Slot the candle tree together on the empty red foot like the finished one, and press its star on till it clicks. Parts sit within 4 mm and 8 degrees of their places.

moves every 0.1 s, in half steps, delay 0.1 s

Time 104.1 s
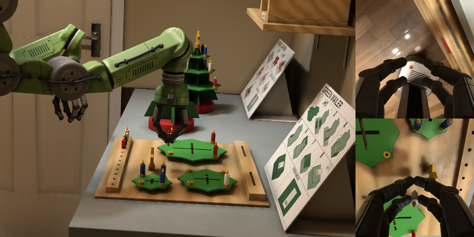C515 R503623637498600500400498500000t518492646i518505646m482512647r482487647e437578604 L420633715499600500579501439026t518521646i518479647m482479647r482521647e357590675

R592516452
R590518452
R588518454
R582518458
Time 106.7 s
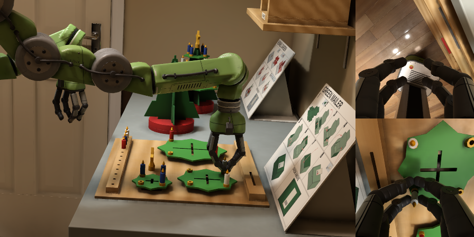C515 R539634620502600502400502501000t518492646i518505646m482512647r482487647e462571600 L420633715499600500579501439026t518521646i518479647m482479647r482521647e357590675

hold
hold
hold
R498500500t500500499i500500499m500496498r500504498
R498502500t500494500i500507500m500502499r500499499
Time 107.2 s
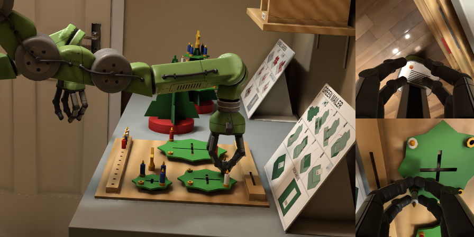C515 R538634620502600501400502500000t518492646i518505646m482512647r482487647e462571600 L420633715499600500579501439026t518521646i518479647m482479647r482521647e356590675

Rt500490501i500512501m500506500r500495500
Rt500490501i500512501m500507500r500494500
R496492498m500506500
R496476500m500503500
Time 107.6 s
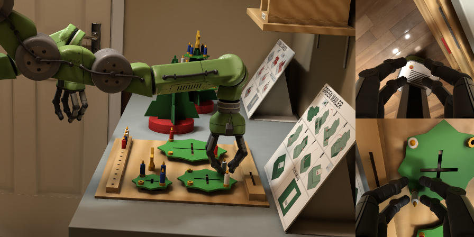C515 R538635620502600501400502500018t518482647i518516647m482517647r482482647e462571600 L420633715499600500579501439026t518521646i518479647m482479647r482521647e357590675

R490458502t500499500i500503500m500502500
R468450516
R444454530i500501500
R424460544
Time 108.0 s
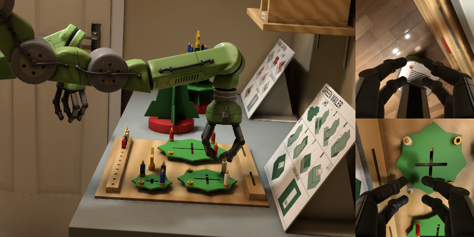C515 R534627622502600502400502501023t518481647i518519647m482520647r482481647e460571600 L420633714499600500579501439026t518521646i518479647m482479647r482521647e357590675

R410466554498500502500
R404476558
R402484562t500499500
R402496562
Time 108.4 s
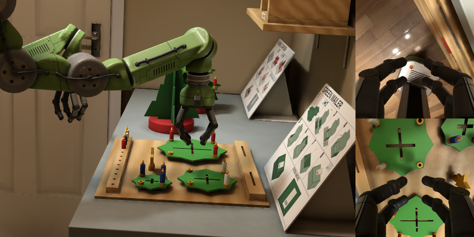C515 R516620633503600501400503501023t518481647i518520647m482520647r482480647e447576603 L420633715499600500579501439026t518521646i518479647m482479647r482521647e357590675

R404504562500500504500
R404510560
R402514558
R402516558
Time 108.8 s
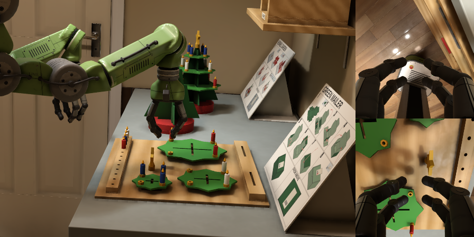C515 R496621646502600501400502501024t518480647i518520647m482520647r482480647e434580606 L420633715499600500579501439026t518521646i518479647m482479647r482521647e357590675

R404516558498500502500i500501500r500499500
R408518556
R414520554500500504500
R432516542
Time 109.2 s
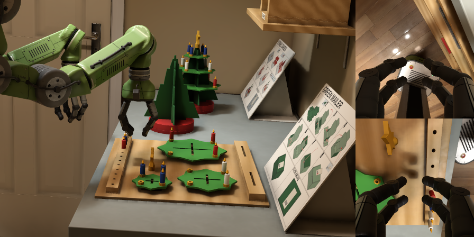C515 R476625658501600500400501501025t518480647i518520647m482520647r482480647e423585607 L420633715499600500579501439026t518521646i518479647m482479647r482521647e357590675

R454510528
R476506514
R490502504
hold
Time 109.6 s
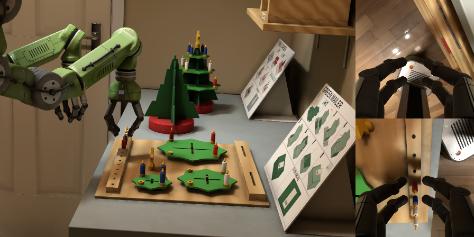C515 R467627664500600500400500501025t518480647i518520647m482520647r482480647e419587609 L420633715499600500579501439026t518521646i518479647m482479647r482521647e357590675

hold
hold
R500498498
hold
R502498496
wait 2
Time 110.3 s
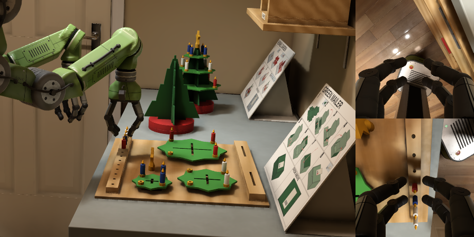C515 R468627664500600500400500501025t518480647i518520647m482520647r482480647e419587609 L420633715499600500579501439026t518521646i518479647m482479647r482521647e357590675

R498498498
hold
R498510500i500499500r500501500
R498528500
R498542500t500502499i500497499m500498499r500503499
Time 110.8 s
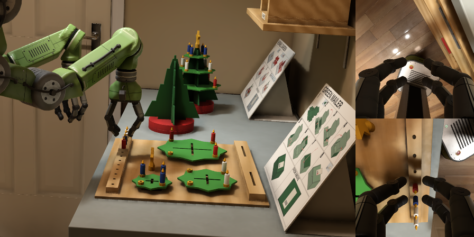C515 R468628664500600500400500501025t518480647i518520647m482520647r482480647e419588608 L420633715499600500579501439026t518521646i518479647m482479647r482521647e357590675

R498544500t500505499i500492498m500492498r500507498
R498532498t500501500i500498500m500499500r500502500
R498514498t500503499i500495498m500495498r500505498
Rt500500501i500502501m500502501r500498501
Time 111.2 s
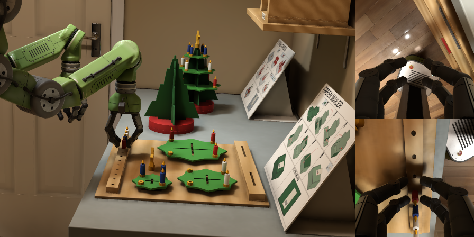C515 R468637664500600500400500501016t518483646i518515646m482515646r482484646e418592608 L420633715499600500579501439026t518521646i518479647m482479647r482521647e357590675

hold
Rt500503501i500498502m500498502r500502502
Rt500505500i500496501r500504501
Rt500506500i500495500m500495500r500505500
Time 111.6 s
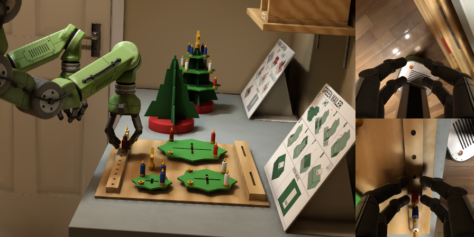C515 R468637664500600500400500501015t518485647i518515647m482516647r482484647e418593608 L420633715499600500579501439026t518521646i518479647m482479647r482521647e357590675

Rt500505500i500494500m500494500r500506500
Rt500505500i500494500m500499500r500501500
R498500498t500505500i500494500
Rt500505500i500494500m500499499r500501499
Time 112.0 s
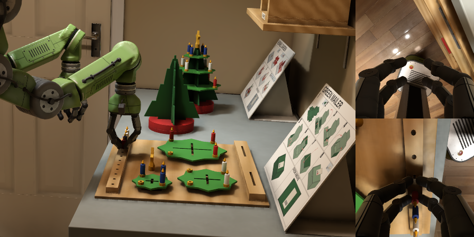C515 R468637664500600500400500501002t518491647i518509647m482513648r482487648e418593608 L420633715499600500579501439026t518521646i518479647m482479647r482521647e357590675

Rt500502498i500495497m500492497r500508497
R500494500t500503497i500493496m500489496r500511496
R500486500t500502498i500496497m500492497r500508497
R498476498t500502499
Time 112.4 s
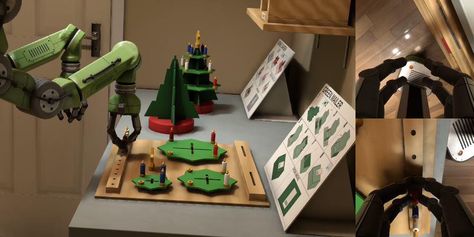C515 R468636664500600500400500501000t518493646i518506646m482512647r482488647e418593608 L420633715499600500579501439026t518521646i518479647m482479647r482521647e357590675

R498464498
R518462494
R552476484
R582490474
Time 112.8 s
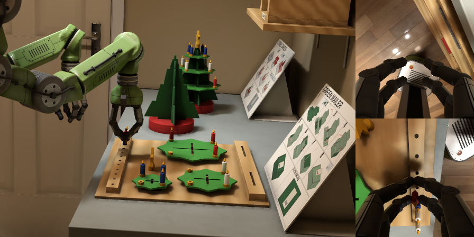C515 R470630663500600500400500501000t518493646i518506646m482512647r482488647e419589609 L419633715499600500579501439026t518521646i518479647m482479647r482521647e357590675

R596498470
R600500470
R598500470
R584498474
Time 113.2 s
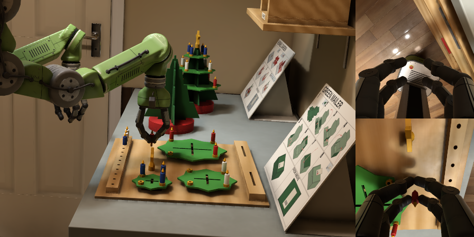C515 R491630657499600500400499501000t518493646i518506646m482512647r482488647e431585611 L420633715499600500579501439026t518521646i518479647m482479647r482521647e357590675

R560498482
R534498488
R514498494
hold
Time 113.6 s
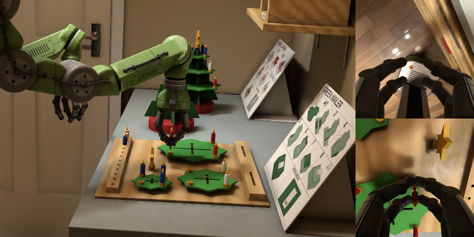C515 R503630654499600500400499501000t518493646i518506646m482512647r482488647e440582612 L420633715499600500579501439026t518521646i518479647m482479647r482521647e357590675

hold
R496500500
hold
hold
